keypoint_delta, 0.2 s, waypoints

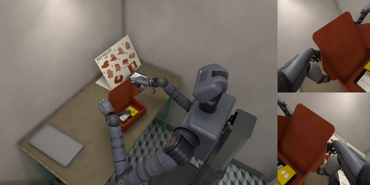R -10 1035 1016, -51 85 12, -78 -52 35, 62, tips 17 9 124, 21 86 125, 4 86 125, -12 86 122, -27 88 109. L -178 1035 833, -16 85 50, 42 52 -75, 62, tips 17 -8 124, 21 -86 126, 4 -86 125, -12 -85 122, -28 -88 110. Base. Camera 2019, 2 73 69, 100 -2 0

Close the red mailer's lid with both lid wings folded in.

R497496506499498482500507472t502500500i500499500r500500500l500500500 L496496504519498503527507501t502499500i500500500m500500500r500500500l500500500 B500500500
